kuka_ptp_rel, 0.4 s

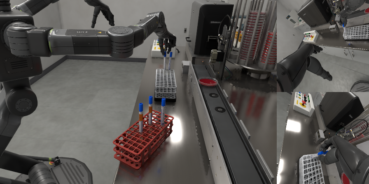R joints 89 36 -77 64 71 -57 17, 692 -244 189, 10 2 -99, 97 21 10, 15, tips 15 31 124, 24 60 126, 6 63 125, -10 40 66, -21 39 60. L joints 118 15 -84 101 80 -95 85, 436 -28 331, 0 0 -100, -100 0 0, 96, tips 15 12 123, 21 -106 124, 4 -106 125, -13 -107 122, -28 -104 102. Torso joints 310. Camera -120 -1035 506, 55 70 -45, 79 -62 0

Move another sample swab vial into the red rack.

R: PTP_REL {A1 -0.76, A2 -0.03, A3 -0.03, A4 0.04, A5 -0.46, A6 0.69, A7 0.21}
R: GRIP(0.9)
R: SET_thumb({thumb_x 0.2, thumb_y 6.6, thumb_z 0.1})
R: SET_index({index_x 0.1, index_y -7.2, index_z -0.1})
R: SET_middle({middle_x 0.0, middle_y -4.8, middle_z 0.1})
